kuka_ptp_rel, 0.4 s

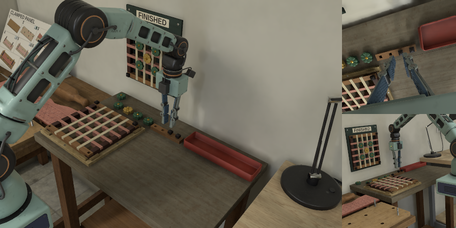R joints 10 42 6 76 -4 62 -3, 615 -62 77, -1 0 -100, -1 -100 0, 23. Torso joints 321. Base. Camera -151 -636 725, 67 50 -55, 62 -78 5

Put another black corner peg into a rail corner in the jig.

PTP_REL {A1 0.10, A2 1.39, A3 -0.25, A4 -0.31, A5 -0.17, A6 -1.06, A7 -0.21}
